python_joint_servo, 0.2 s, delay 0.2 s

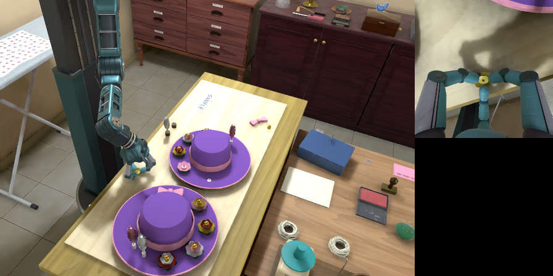R joints 57 26 60 40 -89 85, 374 -326 15, 0 0 -100, -81 -59 0, 20, tips 0 -19 136, 16 9 137, -16 9 137. Torso joints 837. Base. Camera 931 -1026 1001, -28 68 -68, 90 42 5
arm.servo_j([0.998, 0.448, 1.052, 0.695, -1.559, 1.481])
arm.gripper.move(0.020)
arm.move_thumb(0.000, -0.019, 0.136)
arm.move_index(0.016, 0.009, 0.137)
arm.move_middle(-0.016, 0.009, 0.137)
torso.move(0.837)
base.move(0.000, 0.000, 0.000)

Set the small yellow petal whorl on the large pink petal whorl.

arm.servo_j([0.997, 0.450, 1.035, 0.696, -1.544, 1.470])
arm.move_middle(-0.015, 0.009, 0.137)
